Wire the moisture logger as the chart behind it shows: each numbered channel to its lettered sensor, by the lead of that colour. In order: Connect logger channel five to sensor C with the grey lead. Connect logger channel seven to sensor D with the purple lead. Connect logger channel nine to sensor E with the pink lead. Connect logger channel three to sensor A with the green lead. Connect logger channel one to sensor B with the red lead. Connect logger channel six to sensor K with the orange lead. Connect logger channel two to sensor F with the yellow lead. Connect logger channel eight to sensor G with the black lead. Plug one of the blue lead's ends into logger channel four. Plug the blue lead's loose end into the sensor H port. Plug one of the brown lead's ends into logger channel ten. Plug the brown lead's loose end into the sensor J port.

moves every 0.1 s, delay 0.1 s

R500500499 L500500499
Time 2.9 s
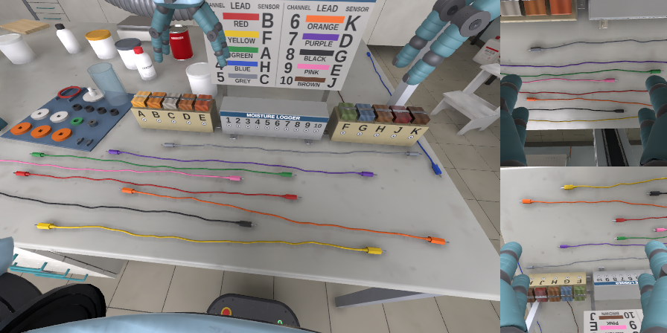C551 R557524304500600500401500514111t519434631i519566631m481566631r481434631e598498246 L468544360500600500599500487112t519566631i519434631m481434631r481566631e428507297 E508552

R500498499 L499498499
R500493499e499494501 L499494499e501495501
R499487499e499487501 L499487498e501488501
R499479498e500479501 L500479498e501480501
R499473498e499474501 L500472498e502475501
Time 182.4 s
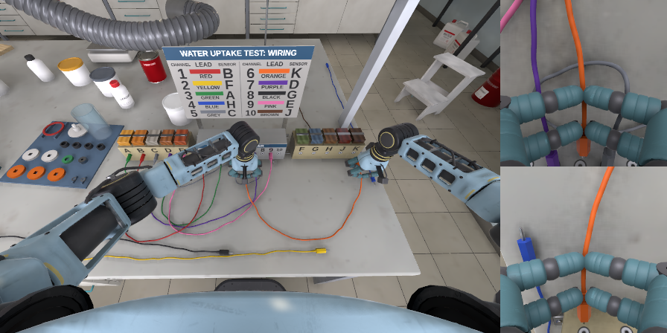C556 R596655348500600509400500500000t519494609i519508609m481509609r481492609e611577271 L493655348500600509400500499000t519507609i519492609m481492609r481509609e435591293 E500556

R500498507 L500499506
R500499506 L501499505
R500499506 L500499505
R499499506 L500499506
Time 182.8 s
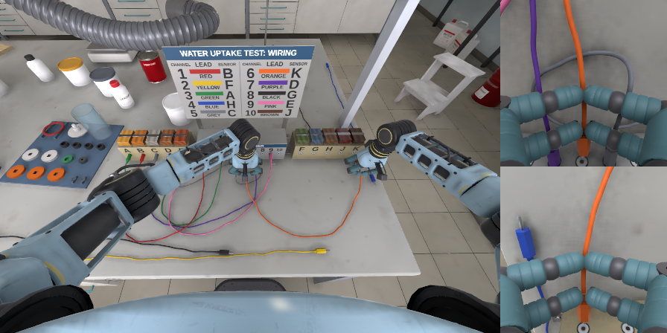C556 R596655351500600508400500499000t519494609i519508609m481509609r481492609e609578274 L494655350500600509400500500000t519507609i519492609m481492609r481509609e438590294 E500556

R499499507 L499499506
R498499507 L499499507
R499499507 L499499506
R499499506 L499499507
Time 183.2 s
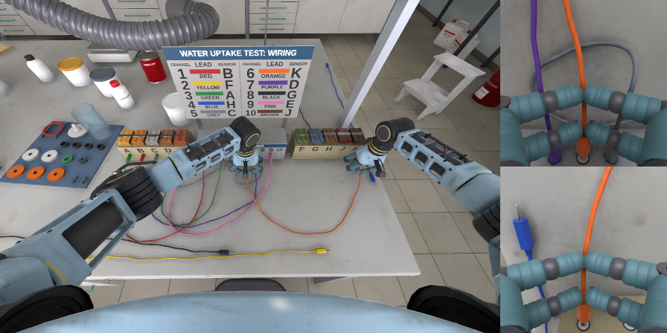C556 R596655353500600508400500499000t519494609i519508609m481509609r481492609e607578275 L494655352500600509400500500000t519507609i519492609m481492609r481509609e439589294 E500556

R499499507 L499500508
R499499509 L499500509
R499499510 L499500509
R498500509 L499499510
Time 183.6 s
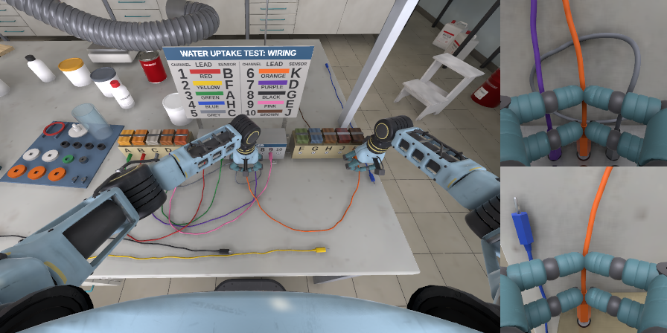C555 R596655356500600508400500499000t519494609i519508609m481509609r481492609e605579278 L494655355500600509400500500000t519507609i519492609m481492609r481509609e441588296 E500556

R498500510 L498500511
R498500511 L498500512
Lm500504498r500496498
hold
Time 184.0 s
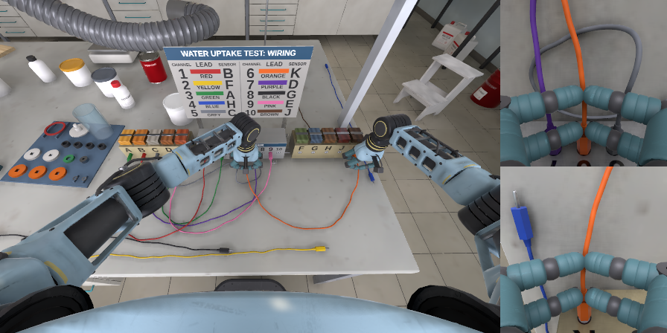C555 R597655358500600508400501499000t519494609i519508609m481509609r481492609e604579281 L494655357500600509400500500000t519507609i519492609m481492609r481509609e443587298 E500556

hold
hold
R498500503 L499500503
R498499499499499500500 L499499499498500500500
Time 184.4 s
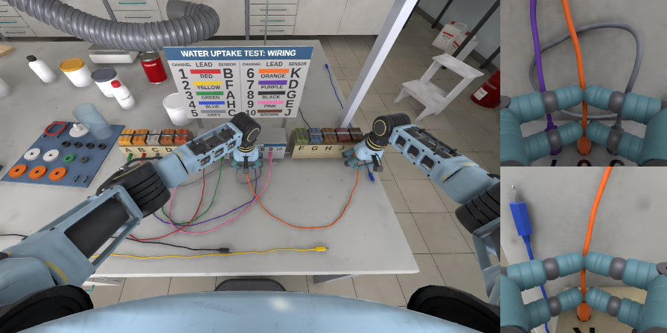C555 R596655359501600509400501499000t519494609i519508609m481509609r481492609e603579282 L494655358500600510400500500000t519507609i519492609m481492609r481509609e443587298 E500556

Rt500500499i500499498m500499498r500502498 L499499498t500500499i500501498m500501498r500498498
Rt500495500i500504500m500503500r500497499 Lt500505500i500496500m500496500r500502500
Rt500492500i500507500m500506500r500494500 Lt500508500i500493500m500493500r500505500
Rt500492501m500506501r500494501 Lt500508500i500493500r500506500
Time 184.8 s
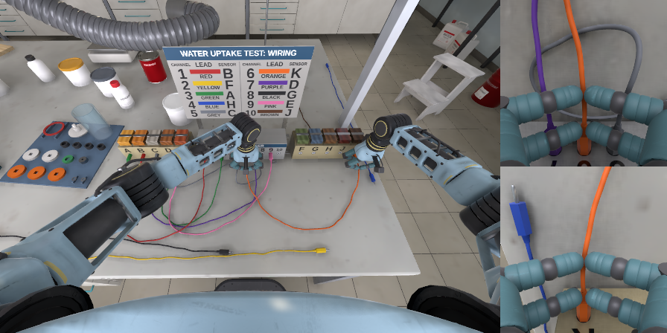C556 R596655357500600508400501498002t519491609i519510609m481510608r481490609e604579279 L494654355500600508400500500003t519509609i519490609m481490608r481510609e442588296 E500556

R499499499m500505501r500494501 Lm500495500r500506500
Lt500502500i500498500
Rm500501500r500497500 Lm500497501r500503501
R499497498r500500499 L498498498
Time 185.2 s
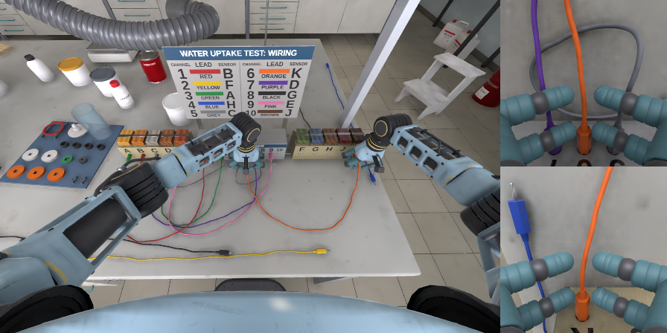C556 R596655356500600508400500498014t519485609i519515609m481515609r481484610e605579278 L494654355500600508400500500014t519516609i519485609m481485608r481516608e442588295 E500556

R499492497499500500500r500501500 L498492496
R499485494 L498484493499500500500m500499501
R499478486499501500500r500501500 L498476483m500501500r500499500
R497473477498502500500 L495471473498498500500m500501500
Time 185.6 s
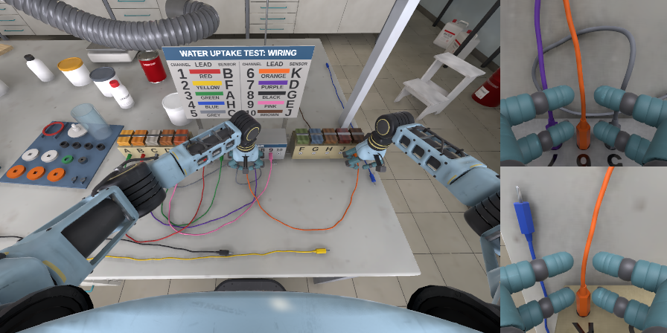C556 R596652355500600507400500498014t519485609i519515609m481515609r481484609e605578278 L494651354500600507400500500014t519516609i519485609m481484609r481517609e440588295 E500556

R494473466498505500500 L485473463498494500500e465505494
R488475459498509500500t500494500i500506500m500506500r500494500 L473478459498489500500t500506500i500493500m500494500r500506500
R482483459498514501500t500493500i500508500m500507500r500493500 L460487459497484500500t500507500m500493500
R477490463498518501500 L450494462497480499500i500493500r500506500
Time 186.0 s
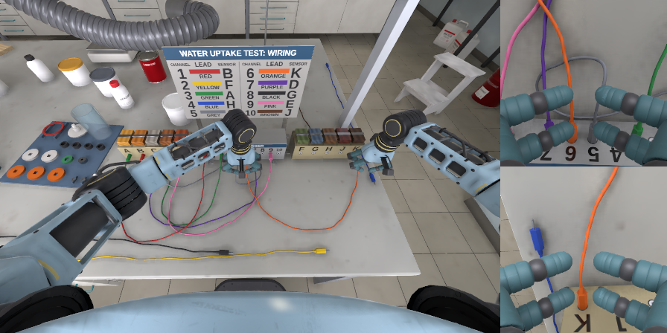C556 R594644346501600506400501505018t519482610i519517609m481517609r481483609e612574271 L489643343500600507400500493019t519518609i519483609m481483609r481518609e430589294 E500556

R475496468497520501500m500504500 L445498465497478499500
R474499470497521501500 L443500467497477500500
R474500470497521501500 L443501467497477500500
R474501470498521501500 L443501467497477500500
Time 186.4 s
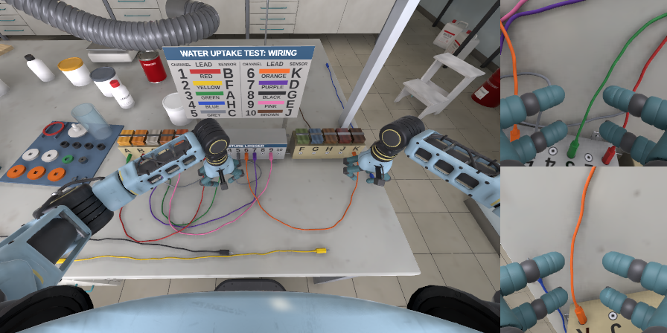C556 R587642336501600503403501526028t519478609i519523609m481522609r481478609e616572265 L473642332500600504405501469029t519522609i519477609m481478609r481522609e414593286 E500556

R474501470498521501500 L443501466497477500500
R474500470498522501500 L442501467498477500500
R474500471498522501500 L442501467498476499500
R475500471498521501500 L442501468498476499500
